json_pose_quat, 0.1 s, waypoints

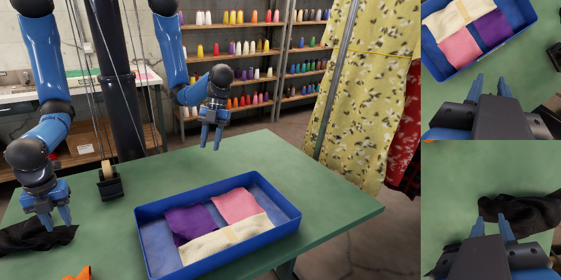R 536 -253 44, 0 0 -100, -4 -100 0, 33. L 516 211 161, 24 -30 -92, -68 -73 6, 34. Base. Camera 1115 -57 548, -79 36 -49, 42 91 -1
{"right": {"position": [0.536, -0.253, 0.044], "rotation": [0.000, 1.000, -0.019, 0.000], "gripper": 0.033}, "left": {"position": [0.516, 0.211, 0.161], "rotation": [0.097, 0.914, -0.355, 0.172], "gripper": 0.034}, "base": [0.000, 0.000, 0.000]}

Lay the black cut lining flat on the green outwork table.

{"right": {"position": [0.534, -0.252, 0.046], "rotation": [0.000, 0.999, -0.042, 0.000]}, "left": {"position": [0.517, 0.211, 0.162]}}
